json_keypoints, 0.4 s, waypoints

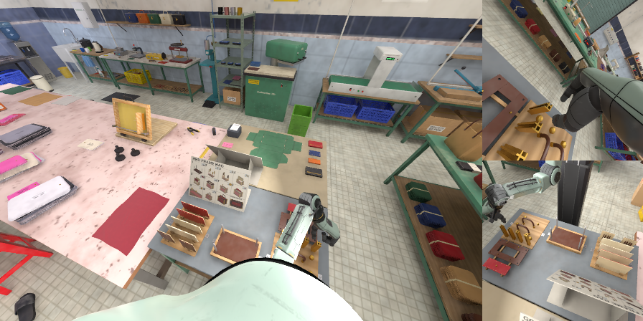R 514 -222 171, -26 -2 -97, 11 -99 -1, 22, tips 19 28 149, 20 85 151, 8 52 90, -13 49 80. Base. Head 23 46. Camera 105 31 1009, 64 27 -72, 39 -92 0
{"arm": {"points": [544.2, -220.2, 287.0, 511.3, -201.2, 171.3, 515.8, -242.9, 170.8], "thumb": [19.4, 27.5, 148.9], "index": [20.0, 84.9, 150.6], "middle": [8.2, 52.3, 89.8], "ring": [-13.3, 48.6, 80.2]}, "base": [0.0, 0.0, 0.000], "head": [0.401, 0.798]}

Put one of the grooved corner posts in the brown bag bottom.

{"arm": {"points": [544.6, -233.8, 252.6, 512.1, -214.8, 136.8, 514.7, -256.5, 136.7], "thumb": [19.2, 27.7, 148.8], "index": [19.8, 84.3, 150.0], "middle": [8.2, 52.3, 89.9], "ring": [-14.1, 48.1, 80.0]}}
